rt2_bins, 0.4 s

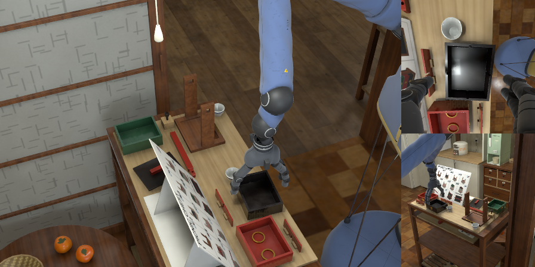R 642 120 106, 0 -1 -100, -99 -15 0, 144, tips 0 -84 176, 15 83 178, -15 83 178. Base. Camera 950 1257 1478, -8 -71 -70, -99 12 -1

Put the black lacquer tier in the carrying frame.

0 127 131 122 129 129 131 13 128 128 128 128 128 128 128 128 128 128 128 128
